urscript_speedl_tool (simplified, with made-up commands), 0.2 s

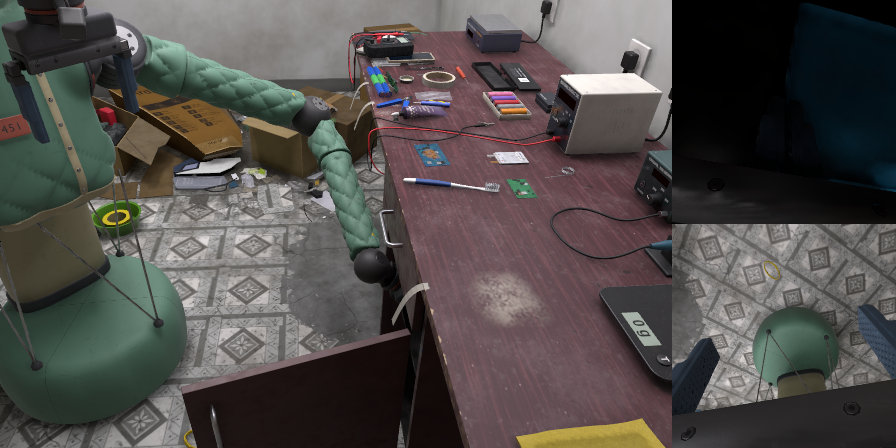R -317 275 614, 0 100 0, -67 0 -75, 110. L 254 963 984, 80 59 3, 4 -1 -100, 2. Camera 1298, 0 59 81, 100 0 0

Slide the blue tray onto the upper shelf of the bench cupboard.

right: speedl(in_tool([0.000, 0.000, 0.000, 0.00, 0.00, 0.00]), a=5)
right: rq_move(0)
left: speedl(in_tool([0.029, 0.002, 0.041, 0.00, 0.00, 0.00]), a=5)
left: rq_move(255)
